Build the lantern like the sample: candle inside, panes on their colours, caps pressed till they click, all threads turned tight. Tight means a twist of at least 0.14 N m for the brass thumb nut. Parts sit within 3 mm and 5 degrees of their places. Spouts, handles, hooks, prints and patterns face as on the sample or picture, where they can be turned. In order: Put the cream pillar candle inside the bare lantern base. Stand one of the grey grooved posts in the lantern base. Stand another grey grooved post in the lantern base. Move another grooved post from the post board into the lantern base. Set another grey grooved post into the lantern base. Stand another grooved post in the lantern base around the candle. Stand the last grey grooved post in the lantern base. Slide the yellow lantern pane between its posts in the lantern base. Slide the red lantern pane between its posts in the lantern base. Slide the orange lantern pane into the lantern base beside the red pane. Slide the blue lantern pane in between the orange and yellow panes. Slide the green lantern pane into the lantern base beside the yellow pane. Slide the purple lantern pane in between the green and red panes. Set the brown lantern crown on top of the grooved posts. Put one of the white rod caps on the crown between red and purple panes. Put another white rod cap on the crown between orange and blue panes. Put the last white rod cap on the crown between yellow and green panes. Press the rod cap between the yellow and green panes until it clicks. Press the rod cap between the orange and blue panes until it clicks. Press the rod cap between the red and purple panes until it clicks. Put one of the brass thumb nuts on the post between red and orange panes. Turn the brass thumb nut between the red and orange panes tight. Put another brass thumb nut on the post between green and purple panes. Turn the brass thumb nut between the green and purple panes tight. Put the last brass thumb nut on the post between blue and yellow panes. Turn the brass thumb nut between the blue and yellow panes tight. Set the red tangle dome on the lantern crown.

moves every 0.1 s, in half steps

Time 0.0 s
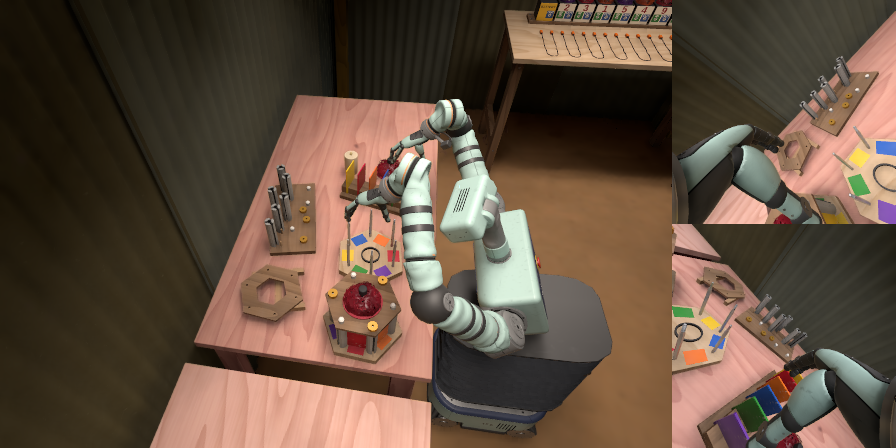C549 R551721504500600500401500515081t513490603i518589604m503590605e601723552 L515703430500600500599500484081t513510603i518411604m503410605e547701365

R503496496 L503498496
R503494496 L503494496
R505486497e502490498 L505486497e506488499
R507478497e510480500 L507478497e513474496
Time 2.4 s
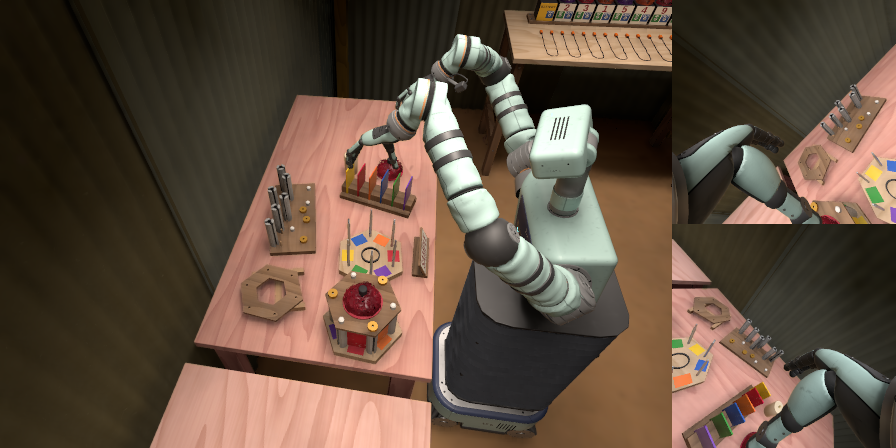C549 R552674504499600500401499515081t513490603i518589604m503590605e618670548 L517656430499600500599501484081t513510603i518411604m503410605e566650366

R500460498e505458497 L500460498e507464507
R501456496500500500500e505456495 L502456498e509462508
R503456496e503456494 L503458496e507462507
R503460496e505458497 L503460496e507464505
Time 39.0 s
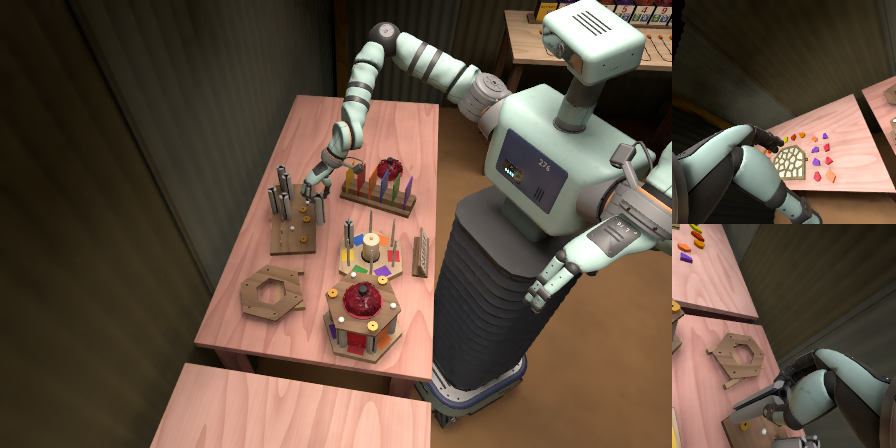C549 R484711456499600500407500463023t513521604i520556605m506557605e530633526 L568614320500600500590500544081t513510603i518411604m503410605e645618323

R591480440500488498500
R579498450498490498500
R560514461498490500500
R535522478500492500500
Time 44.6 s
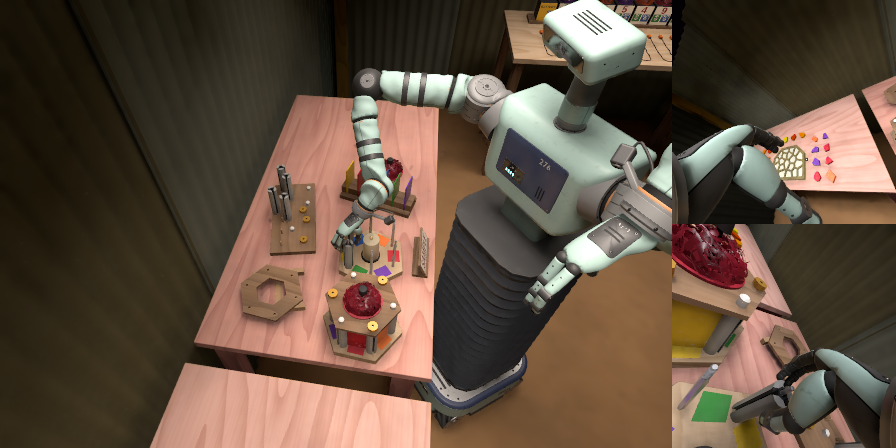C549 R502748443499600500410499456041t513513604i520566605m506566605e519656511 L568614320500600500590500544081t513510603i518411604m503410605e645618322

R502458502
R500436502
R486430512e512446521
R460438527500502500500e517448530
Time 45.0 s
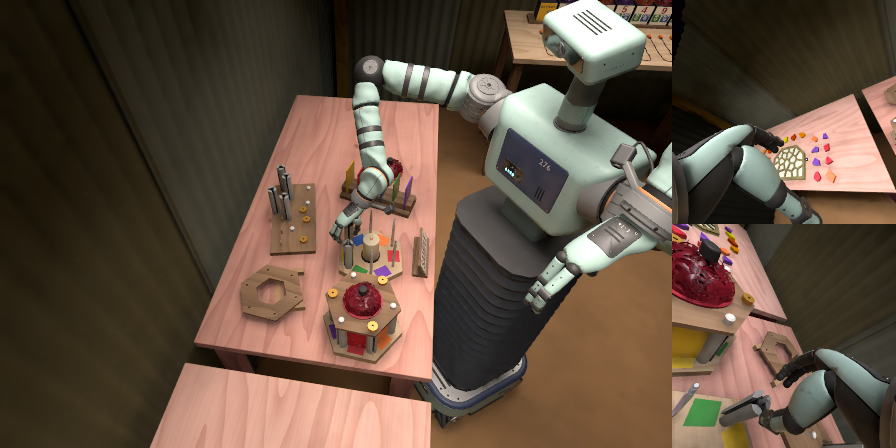C549 R500737444499600500410499456041t513513604i520566605m506566605e521648514 L569614320500600500590500544081t513510603i518411604m503410605e645618323

R437454541e518462532
R421468554500502500500
R414482565500502500500
R415490571500502500500
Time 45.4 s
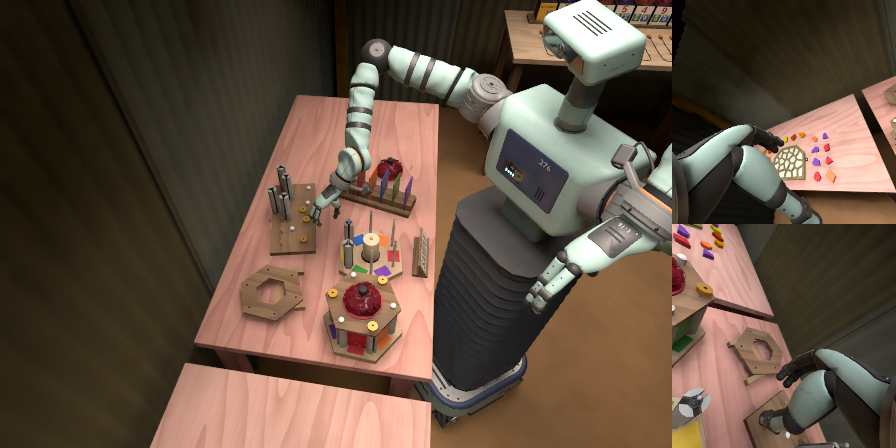C549 R486730453499600500409499458041t513513604i520566605m506566605e525642522 L569614320500600500590500544081t513510603i518411604m503410605e645618323

R417496574500502500500
R420498578
R426502580500502502500
R431506583e503518515
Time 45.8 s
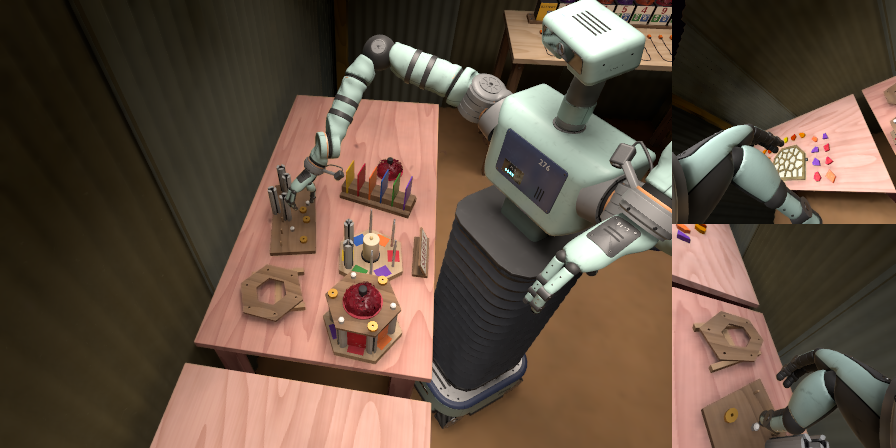C549 R468730470500600499409500459041t513513604i520566605m506566605e527641526 L568614320500600500590500544081t513510603i518411604m503410605e645618323

R433510585502502500500e501532516
R437516588502502500500e498538512
R446526581
R458538569500502502500
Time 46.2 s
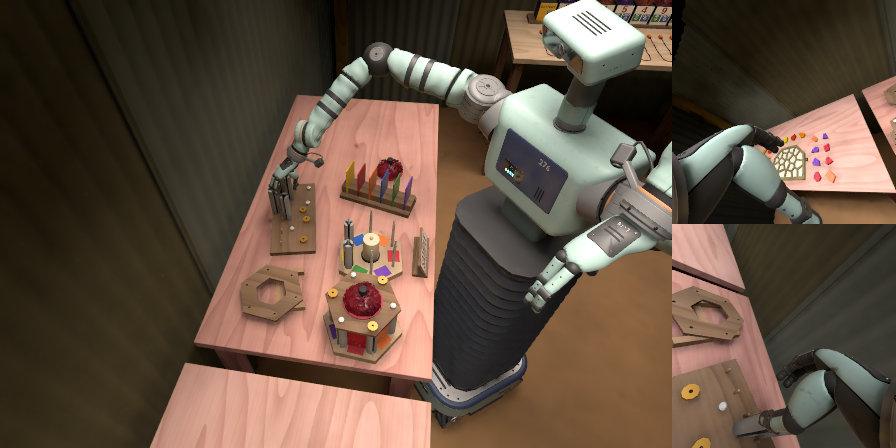C549 R452735490500600500408500460041t513513604i520566605m506566605e527649529 L568614320500600500590500544081t513510603i518411604m503410605e645618323

R473542548
R490534522
R501520506
R504506501
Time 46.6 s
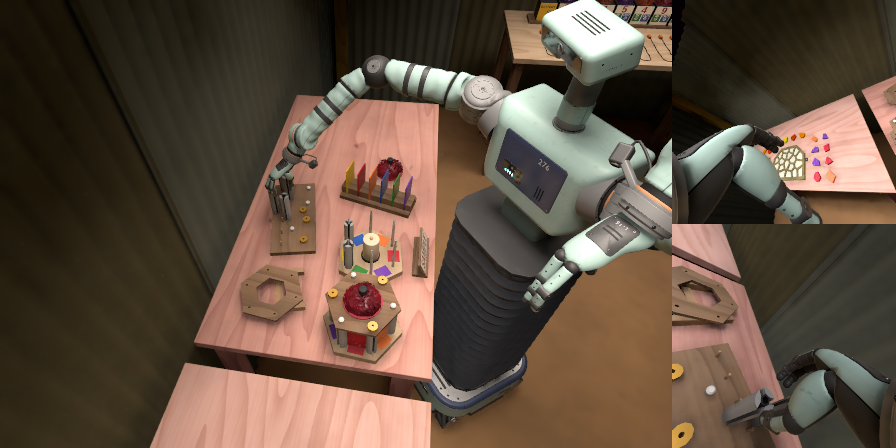C549 R448742497500600499408500461041t513513604i520566605m506566605e526658530 L568614321500600500590500544081t513510603i518411604m503410605e645618323

R504500499
hold
hold
hold
hold
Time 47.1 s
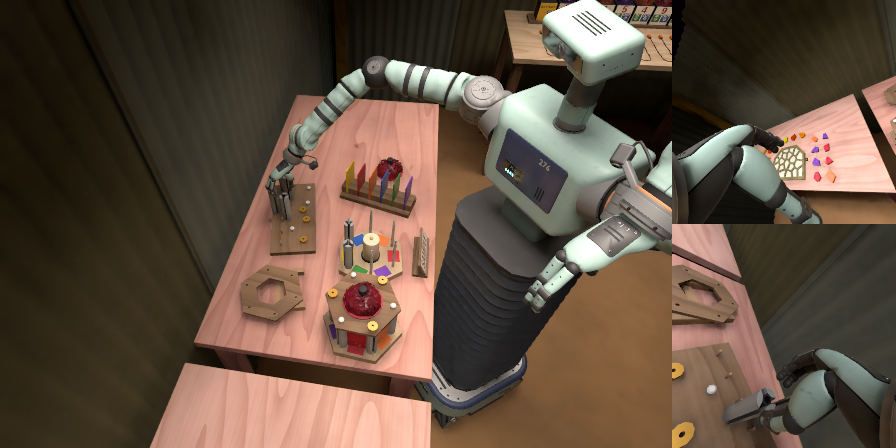C549 R448743497500600500408500461041t513513604i520566605m506566605e526658530 L568614320500600500590500544081t513510603i518411604m503410605e645618323

R502496498
hold
hold
hold
R502504500
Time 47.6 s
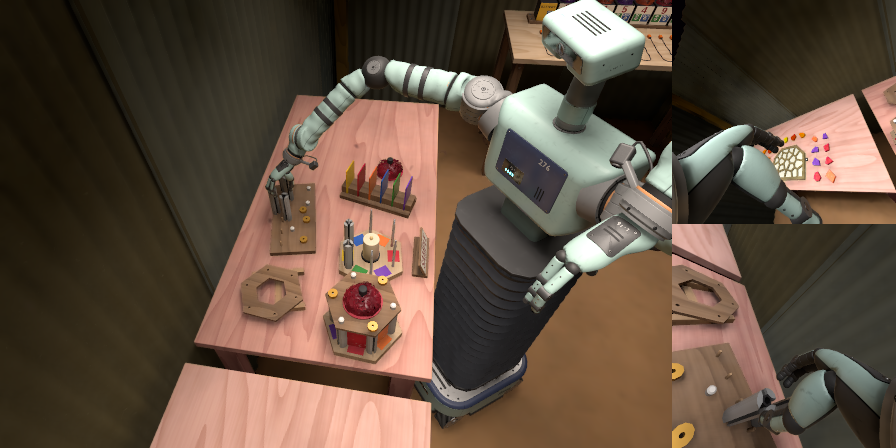C549 R448743497500600500408500461041t513513604i520566605m506566605e526658529 L568614320500600500590500544081t513510603i518411604m503410605e645618323

R502512500
R504520501500502500500
R502524498t500504500i500497500m500497500
R502522500t500506500i500495500m500495500
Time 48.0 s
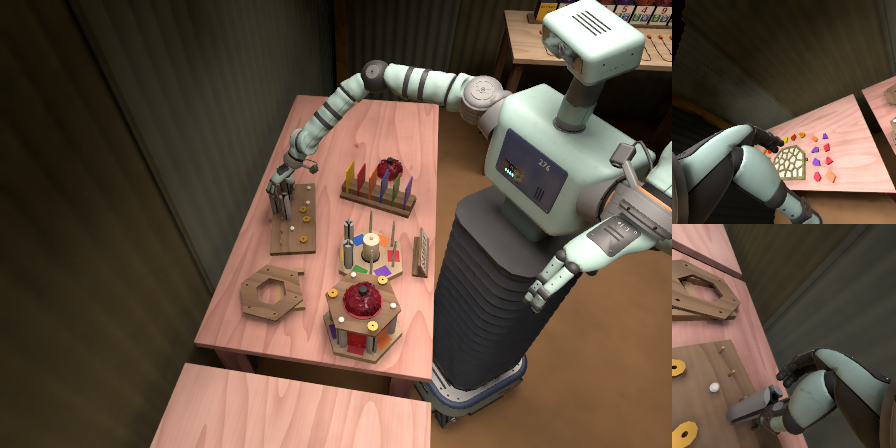C549 R448747497500600500408500462040t513513604i520565605m506565605e525661528 L568614320500600500590500544081t513510603i518411604m503410605e645618323

R504516501i500495500m500495500
R502508498t499505500i500495500m500495500
Rt499504500i500495500m500495500
Rt500504500i500495500m500495500
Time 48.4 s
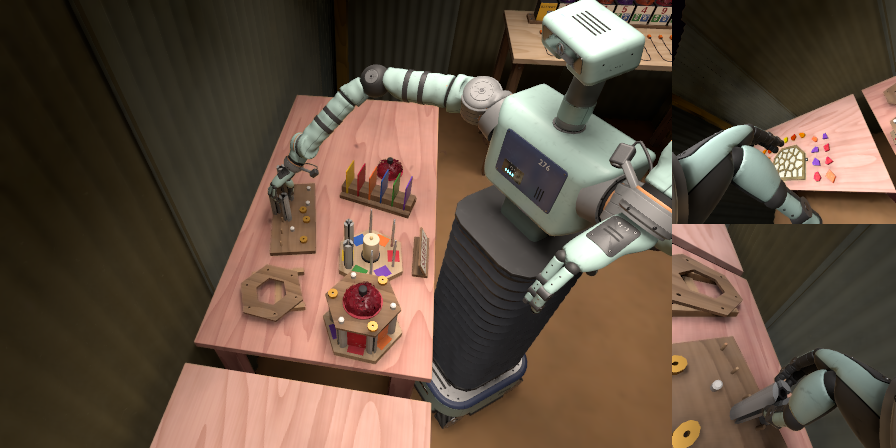C549 R448750497500600500408500462027t513519604i520559605m506559605e525663527 L568614320500600500590500544081t513510603i518411604m503410605e645618323

Rt500501500i500495500m500495500
Rt500503499i499498499m500498499
Rt501510498i499496499m499496499
Rt502518495i499494498m499494497
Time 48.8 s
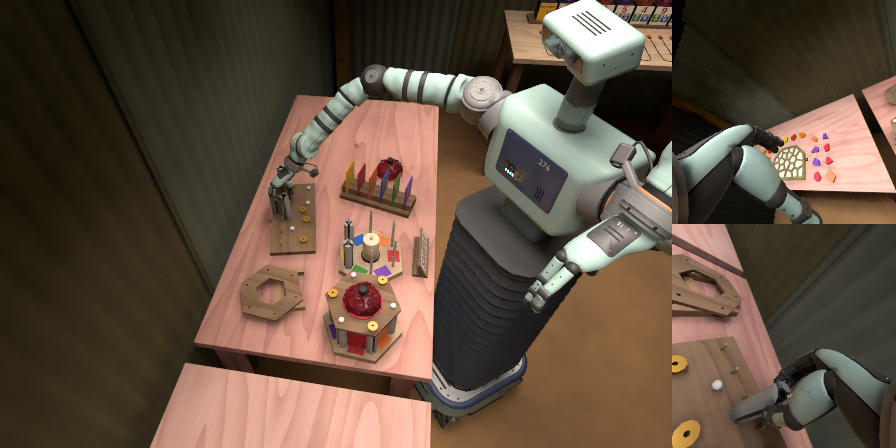C549 R448750497500600500408500462025t513519604i520557605m506557605e525663527 L568614320500600500590500544081t513510603i518411604m503410605e645618323

Rt502519495i499493498m499493497
R504494501t501518495i499491498m500491497
R504482501
R502468500
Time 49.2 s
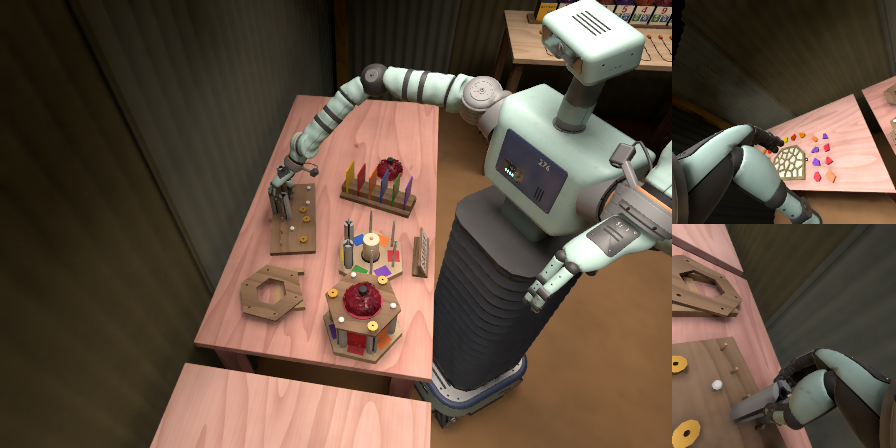C549 R448749497500600500408500462022t513522604i520556605m505557605e525662528 L568614320500600500590500544081t513510603i518411604m503410605e645618323

R504448499500498500500
R511430496500494500500e509452516 Le496500499
R530420491500490500500
R552414483500484498500
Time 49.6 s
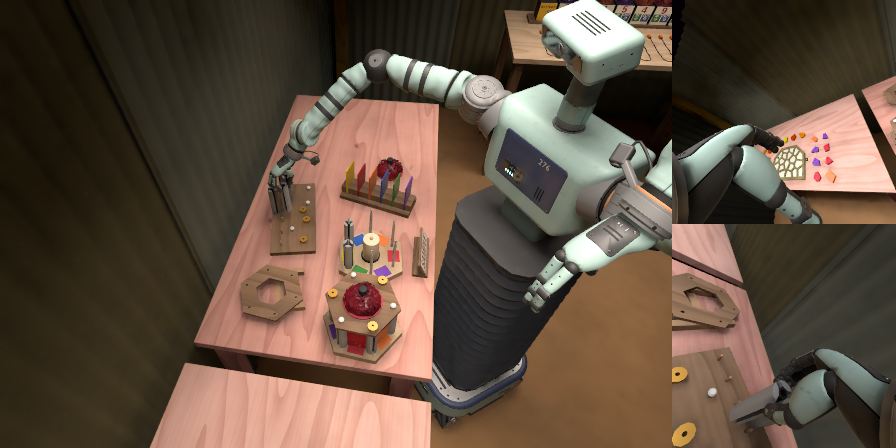C549 R450738496499600500409499459022t513522604i521556605m505557605e528652532 L568614320500600500590500544081t513510603i518411604m503410605e645618323

R572422477500480498500
R586432474500476500500
R595444471500474500500
R600454468500472498500
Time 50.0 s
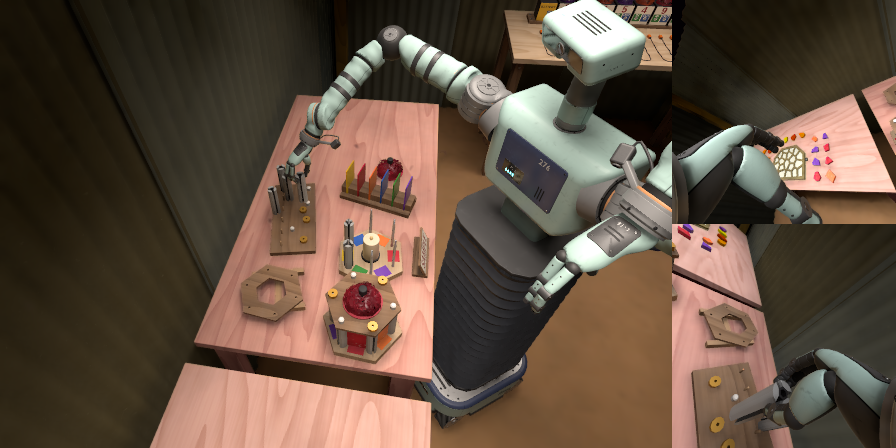C549 R468721491499600500418499443022t513522604i521556605m505557605e538642543 L569614320500600500590500544081t513510603i518411604m503410605e645619322

R600460466498468498500
R600462466498466498500
R600466468500464498500
R595468469500462498500
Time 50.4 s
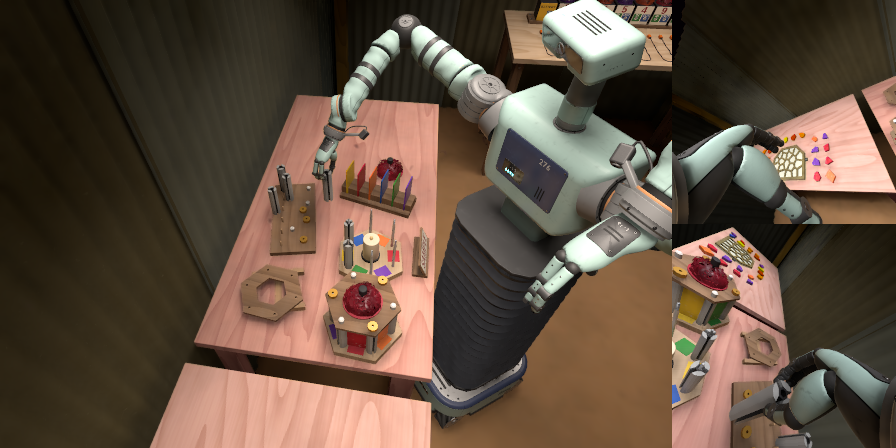C549 R486714484499600500431499427022t513522604i521556605m505557605e548639551 L568614320500600500590500544081t513510603i518411604m503410605e645619322

R589472470498462498500
R583478473498462498500
R574482475500462498500
R569488479500462498500
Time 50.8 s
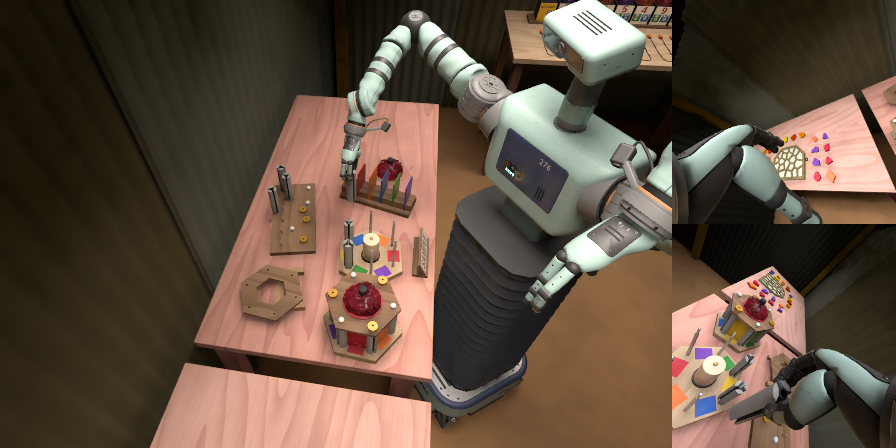C549 R507709478499600500457500409022t513522604i521556605m505557605e554638554 L569614320500600500590500544081t513510603i518411604m503410605e645619322

R563494481500462498500
R554500482498462498500
R543510486498464498500
R532518490500466500500
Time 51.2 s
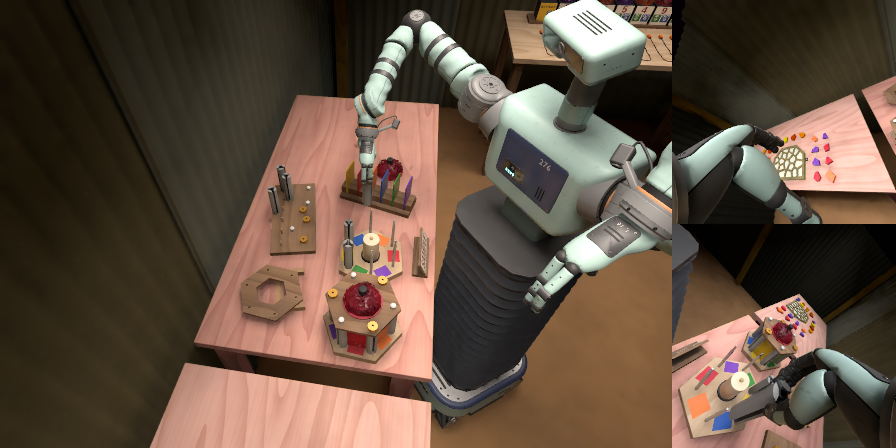C549 R518710474500600500484500401022t513522604i521556605m505557605e554638555 L568614320500600500590500544081t513510603i518411604m503410605e645619322

R519520495500478500500
R508518500500490498500
R504510501
R504500501500498500500
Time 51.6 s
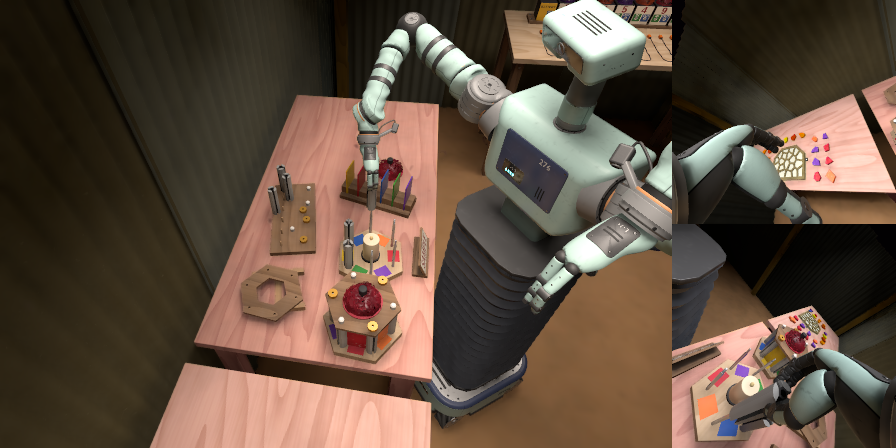C549 R520714473501600500495500400022t513522604i521556605m505557605e552639553 L568614320500600500590500544081t513510603i518411604m503410605e645619322

hold
hold
R502498500
R502500500498500502500
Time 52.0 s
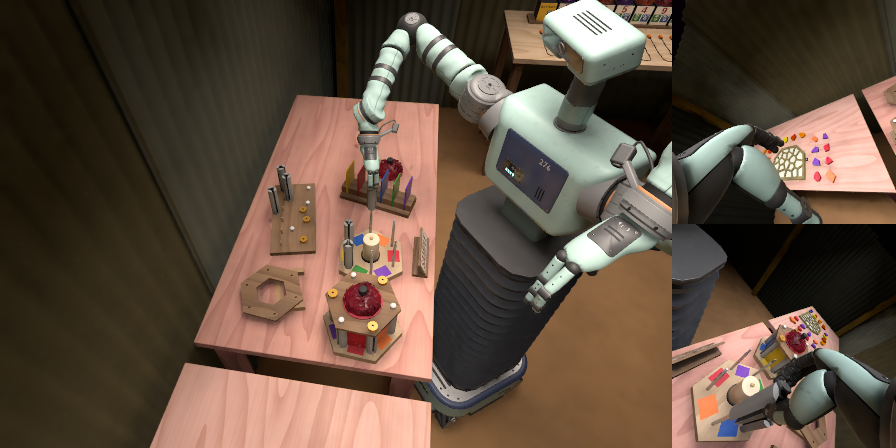C549 R520714473500600500496500400022t513522604i521556605m505557605e552639553 L569614320500600500590500544081t513510603i518411604m503410605e645619322

R502502502496498501500
R504502503
R504502501
R504502501
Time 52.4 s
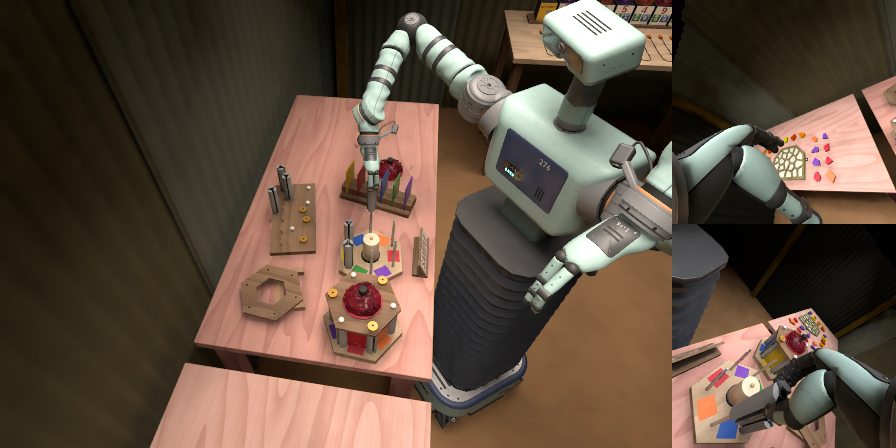C549 R521715473500600498497498400022t513522604i521556605m505557605e552639553 L568614320500600500590500544081t513510603i518411604m503410605e645619322

R502504500
R502506500
R502508500
R502508500
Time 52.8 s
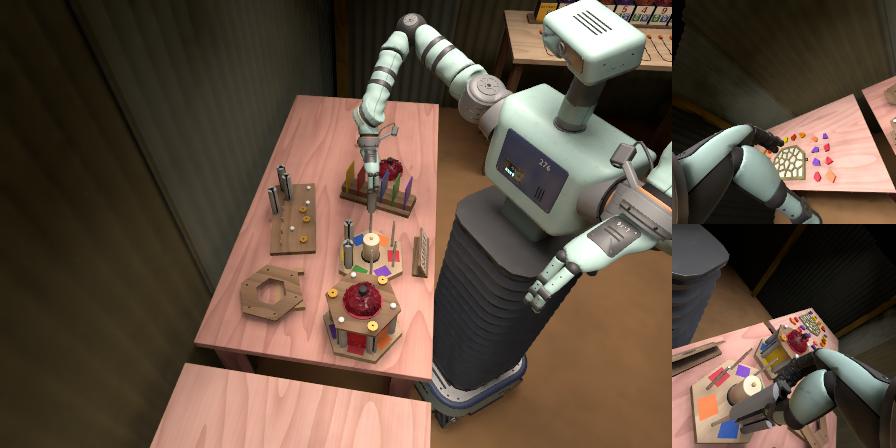C549 R520717473500600498497498400022t513522604i521556605m505557605e551639553 L568614320500600500590500544081t513510603i518411604m503410605e645619322

R502506500
hold
hold
hold
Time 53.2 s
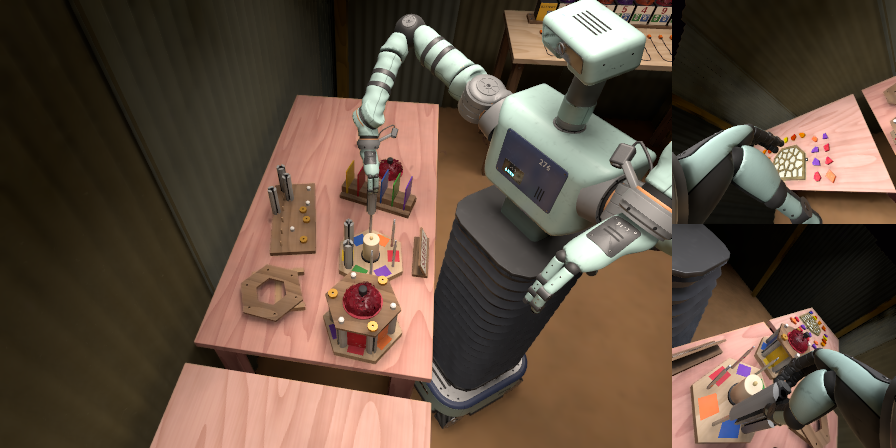C549 R520718473500600498497498400022t513522604i521556605m505557605e550640553 L568614320500600500590500544081t513510603i518411604m503410605e645619322

R504510501
R504528501t500517495
R502550500e474508485
R500570500e462516474
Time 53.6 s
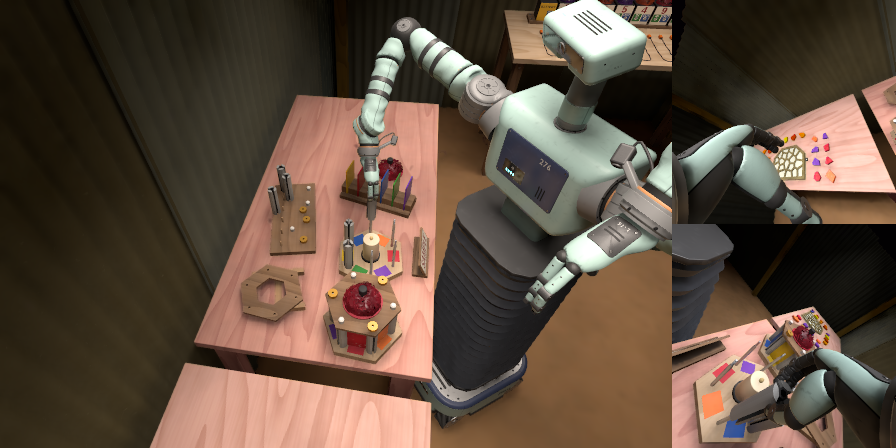C549 R521727473500600498497498400022t512522604i521556605m505557605e547641551 L569614320500600500590500544081t513510603i518411604m503410605e645619322

R502584500498500502500e457528469
R502592502
R502576502
R502556502
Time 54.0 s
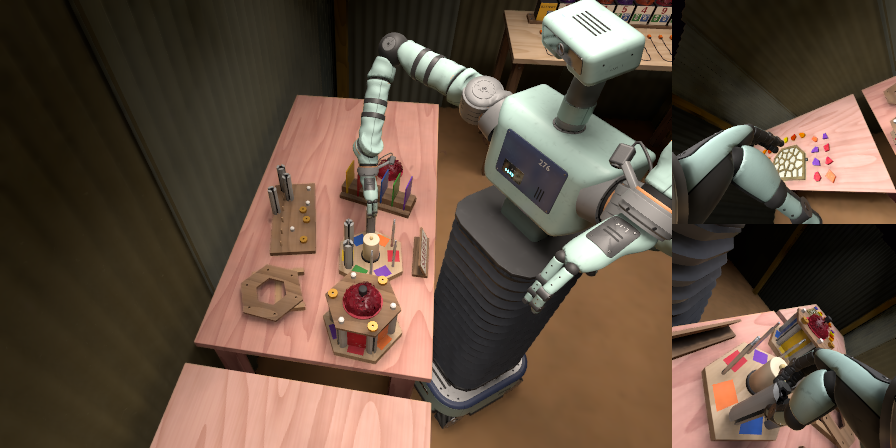C549 R521744473500600497497497400022t512522604i521556605m505557605e539649545 L568614320500600500590500544081t513510603i518411604m503410605e645619323

R502534500
R502518500
R502506500
hold
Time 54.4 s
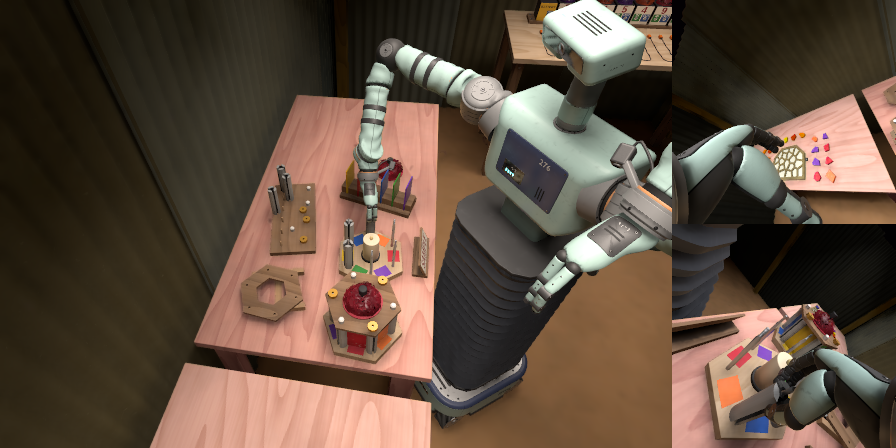C549 R521749473500600497497497400022t511522604i521556605m505557605e537653544 L569614320500600500590500544081t513510603i518411604m503410605e645619323

hold
Rt503516495i498491497m500491496
Rt502513497i498493498m500493497
Rt500504499i500498499m500498499
Rt499500500i500501500m500501500
Rt499499500i500501500m500502500
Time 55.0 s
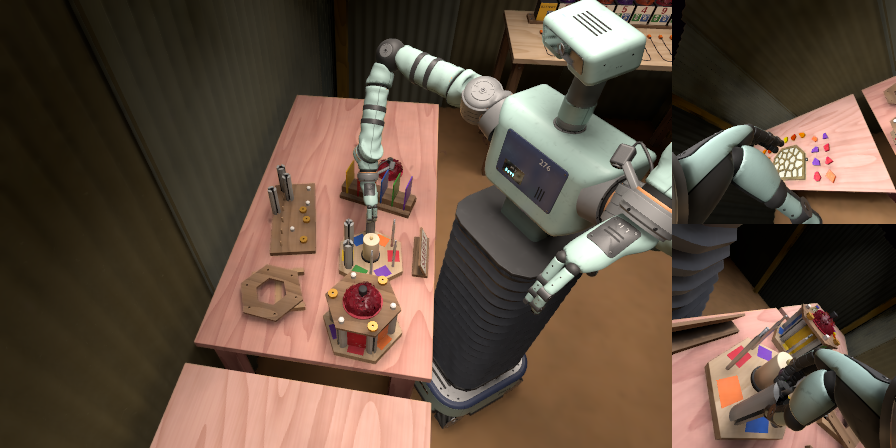C549 R521749473499600497497497400025t512520604i521557605m506558605e537653544 L568614320500600500590500544081t513510603i518411604m503410605e645619323

Rt500499500i500502500m500502500
Rt500498500i500503500m500502500
Rt500494500i500507500m500506500
Rt500492500i500507500m500507500
Rt501495500m500505500
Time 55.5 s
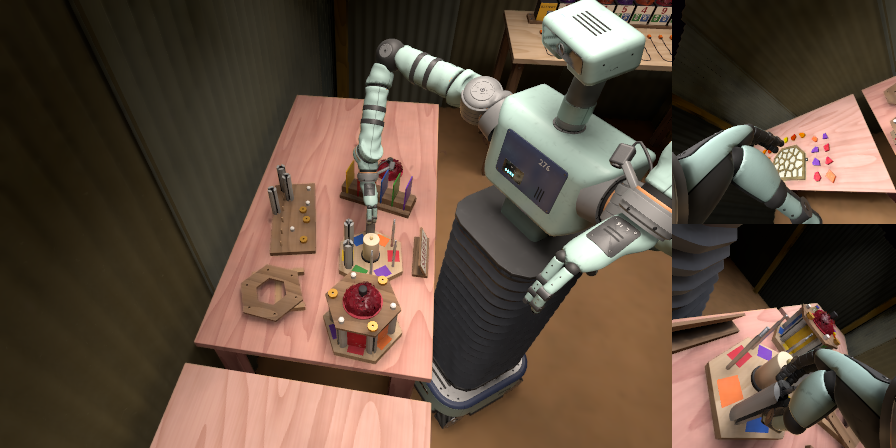C549 R521749473500600497497497400038t512514604i520564605m506565605e537653544 L568614320500600500590500544081t513510603i518411604m503410605e645619323

hold
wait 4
R502496500
R502484500
R502470500
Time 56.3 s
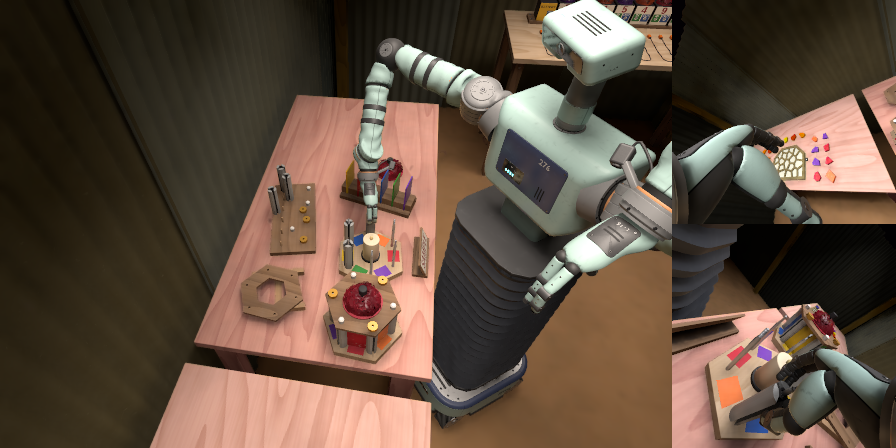C549 R521748473500600497497497400040t512513604i521566605m506566605e537652544 L568614320500600500590500544081t513510603i518411604m503410605e645619323

R502454500
R502444500500502500500
R500448502500510500500
R495460503500520498500
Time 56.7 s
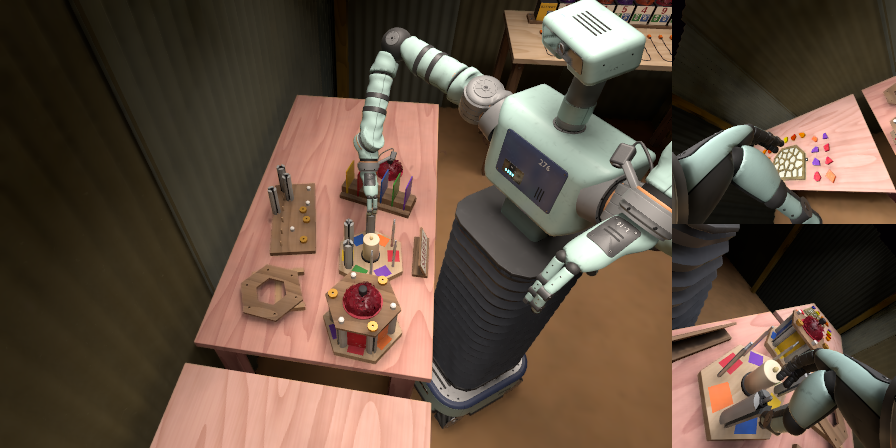C549 R520738473499600497493497400040t512513604i521566605m506566605e541645547 L568614320500600500590500544081t513510603i518411604m503410605e645619323

R487466506500528498500
R476470510500534500500e515480507
R467474512502538500500e518492514
R462478515502538500500e514498511
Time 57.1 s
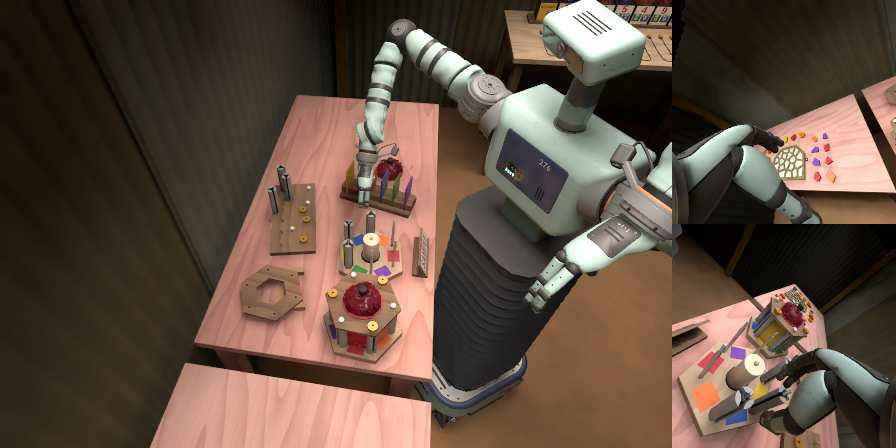C549 R515732475499600498469498405040t512513604i521566605m506566605e545641549 L568614320500600500590500544081t513510603i518411604m503410605e645619323

R455482520500538500500
R451482521500538500500
R447486522500538500500
R443488522500538500500
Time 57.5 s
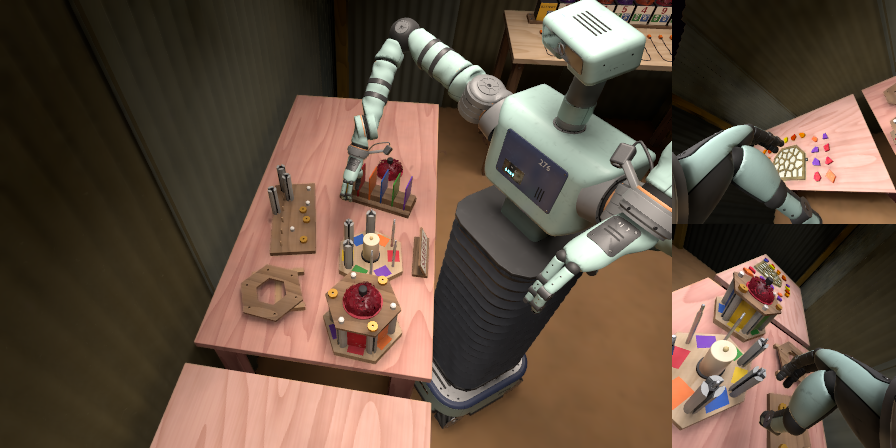C549 R504729479499600499444498417040t512513604i521566605m506566605e546641550 L568614320500600500590500544081t513510603i518411604m503410605e645619323

R441490523500538500500
R436492527502538500500
R432492528502538500500
R427494529500538500500
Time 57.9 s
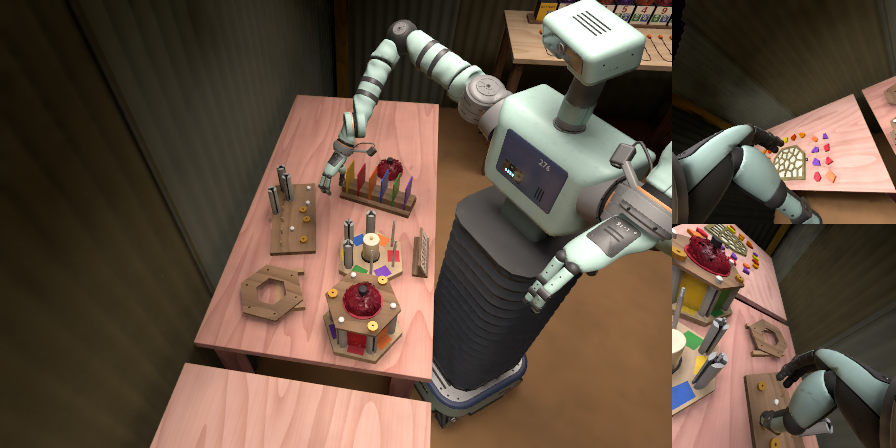C549 R490728485500600499423499437040t512513604i521566605m506566605e544642548 L568614320500600500590500544081t513510603i518411604m503410605e645619323

R423496532500538500500
R418498533502536500500
R414498533502536502500
R412500534500538502500
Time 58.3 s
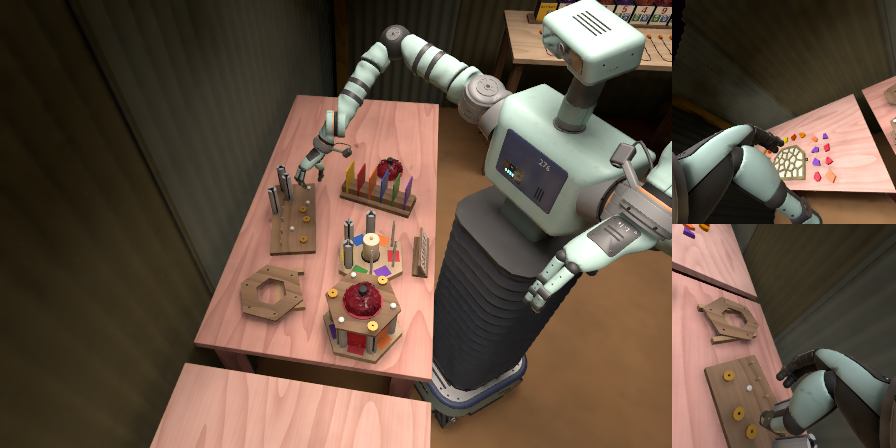C549 R472728492500600500408500461040t512513604i521566605m506566605e539644543 L568614320500600500590500544081t513510603i518411604m503410605e645619323

R407504537500538500500
R403510539502536500500
R401520538502534500500e451528438
R406528535502532502500
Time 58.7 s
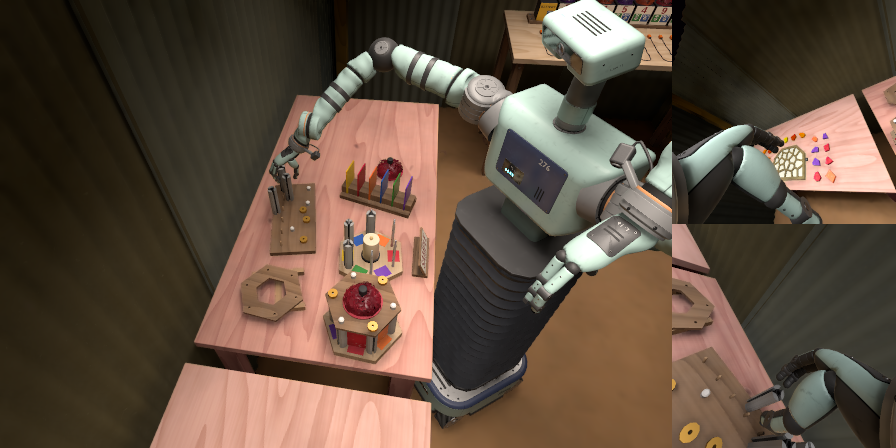C549 R451731500501600499401501487040t512513604i521566605m506566605e529648533 L568614320500600500590500544081t513510603i518411604m503410605e645619322

R423538528502526502500
R447548522502520502500
R471542513500512502500
R491530504
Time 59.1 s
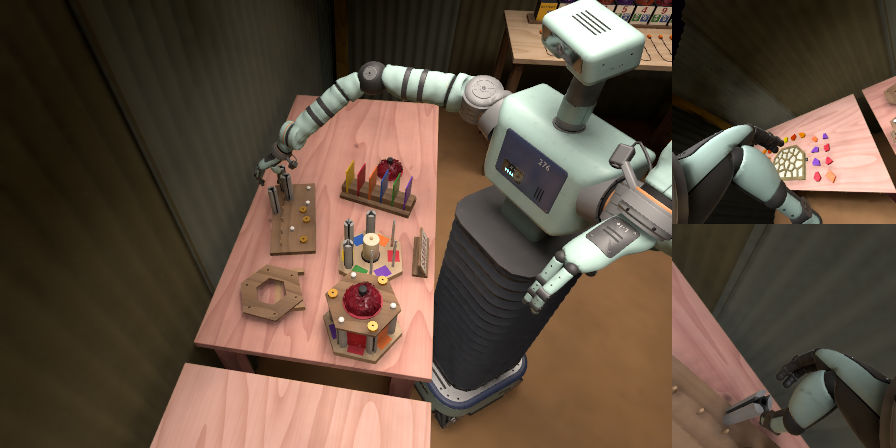C549 R438740505501600499400501503040t512513604i521566605m506566605e523660523 L568614320500600500590500544081t513510603i518411604m503410605e645618322

R502514502
R504502501502500502500
hold
hold
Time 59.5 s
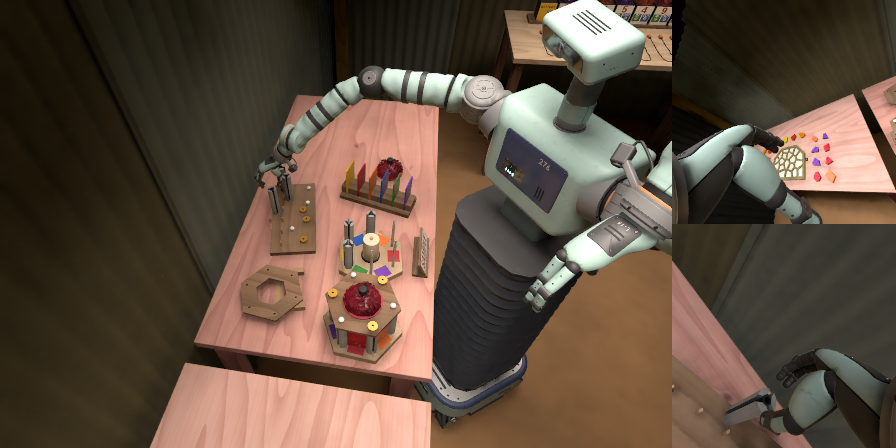C549 R438743505500600500400500503040t512513604i521566605m506566605e523661522 L569614320500600500590500544081t513510603i518411604m503410605e645618322

R502504498
R502512498
R502520500
R502526500t500503500i499497500m500497500
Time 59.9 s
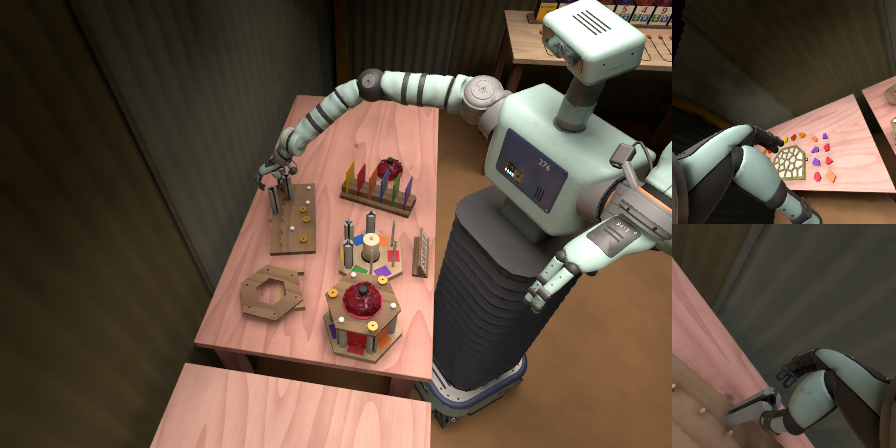C549 R437746505500600500400500503040t512513604i521566605m506566605e522664521 L568614320500600500590500544081t513510603i518411604m503410605e645618322

R502524500t500505500i499495500m500495500
R504516501t500505500m500495500
R504506499t500504500i500495500m500495500
Rt500504500i500495500m500495500
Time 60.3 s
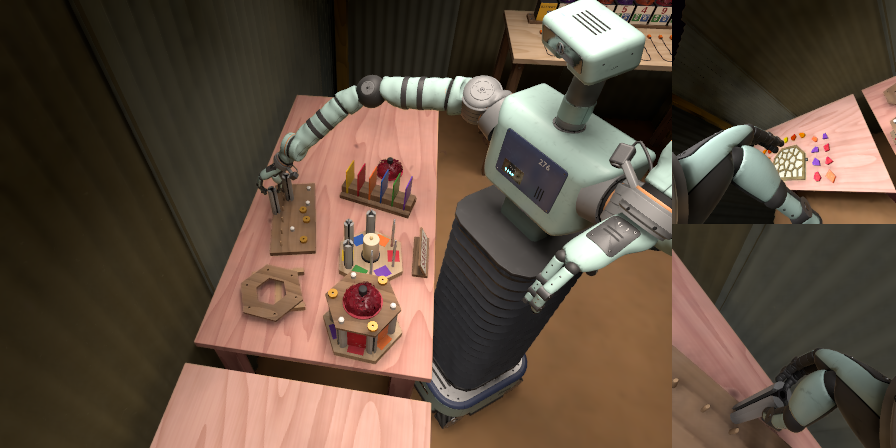C549 R438750505500600500400500503031t513517604i520561605m506561605e522667520 L568614320500600500590500544081t513510603i518411604m503410605e645618322

Rm500495500
R502496500t500501500i500495500m500495500
Rt500499500i500495500m500501500
Rt501506499i500498500m500497499
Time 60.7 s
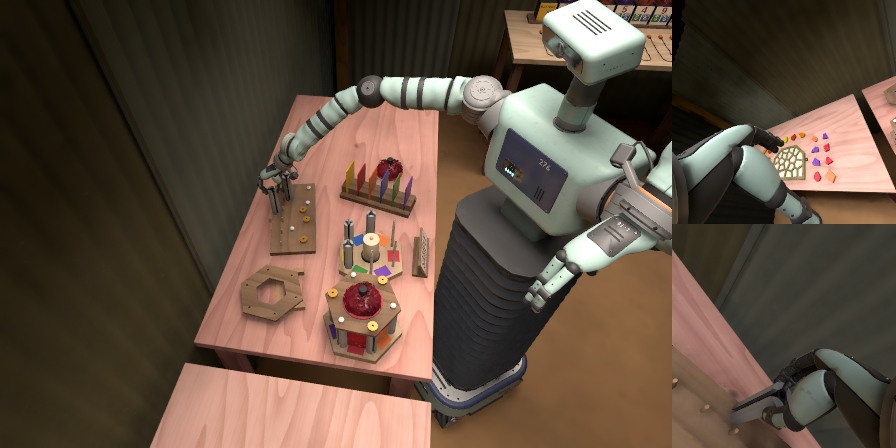C549 R437750505500600500400500503027t513518605i520556605m506557606e522667519 L568614320500600500590500544081t513510603i518411604m503410605e645618322

Rt501515497i499497499m500495498
Rm499494498
R504494501t501512497i499495498
R504482501t501512497i500493498m500492497
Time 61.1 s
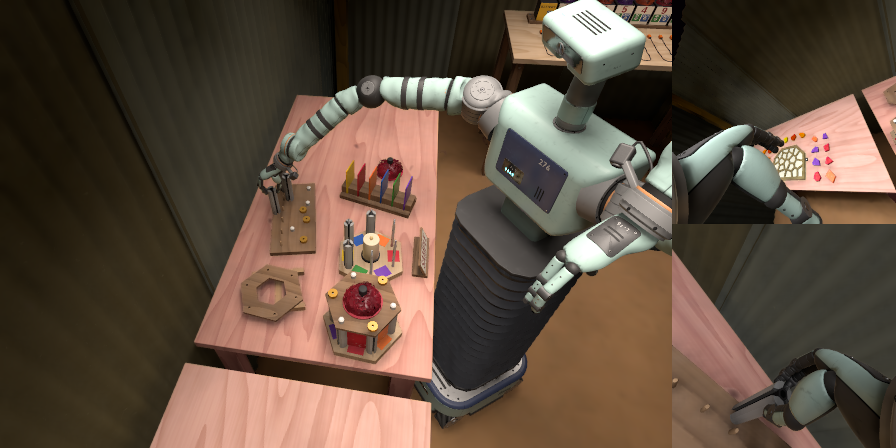C549 R437750505500600500400500503024t513520604i520557605m505557605e522667520 L568614320500600500590500544081t513510603i518411604m503410605e645618322

R502470500t501513497
R504458499500498500500
R507448497500494500500
R517440487500484500500e508454522
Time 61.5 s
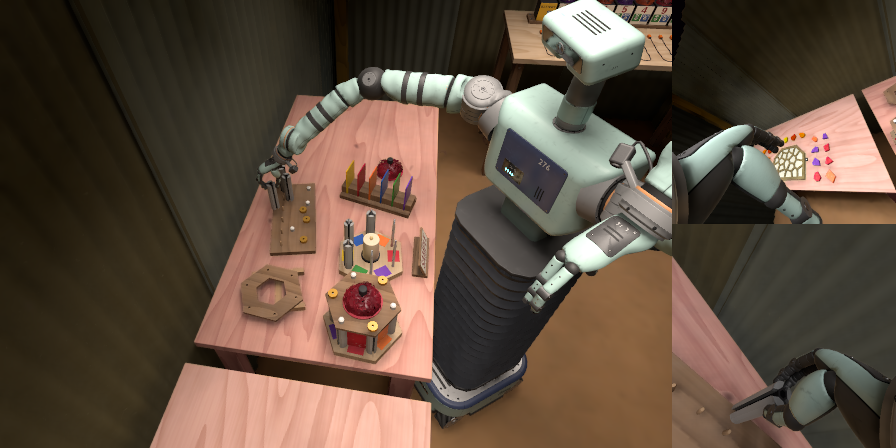C549 R438744505500600500400500502024t513520604i521556605m506557605e523661523 L568614320500600500590500544081t513510603i518411604m503410605e645618322

R531436475500474500500
R546438462500466500500t501514497
R558442452500462500500t501516496i498493498m499492497
R568448444498462498500t502518495i498492498m499491497
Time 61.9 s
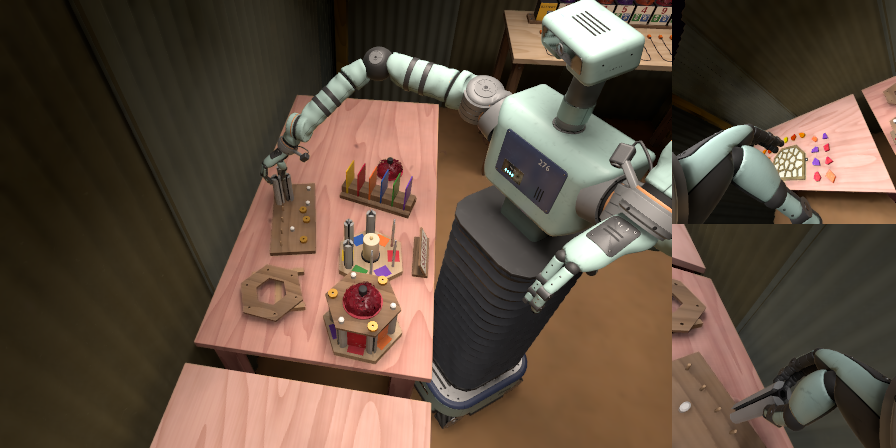C549 R446730497499600500403499477024t513520604i521556605m506557605e528650531 L568614320500600500590500544081t513510603i518411604m503410605e645619323

R573454437498462498500
R578458433500462498500
R580462432500462498500
R583464428498462498500
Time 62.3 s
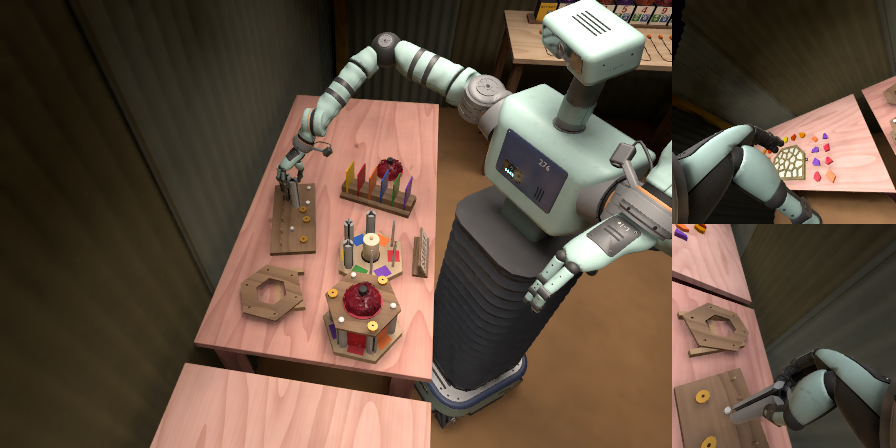C549 R462721483499600501413500451023t513520604i520556605m505557605e533644537 L568614320500600500590500544081t513510603i518411604m503410605e645619323

R583466428498462498500e513478509
R583470428498462500500
R585472429498462500500
R585472427500462498500
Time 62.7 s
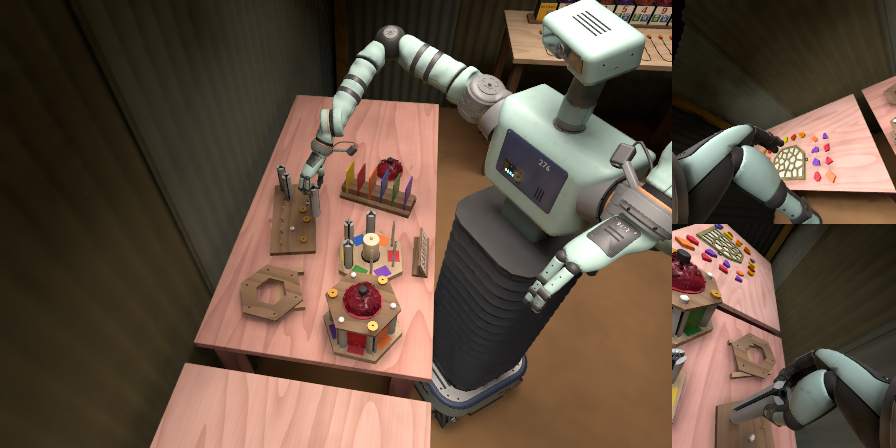C549 R479714467499600500430499429023t513520604i520556605m505557605e535640539 L568614320500600500590500544081t513510603i518411604m503410605e645619323

R585474427500462498500
R585476427498462498500
R583478428498462498500
R581482430500462498500e481488470
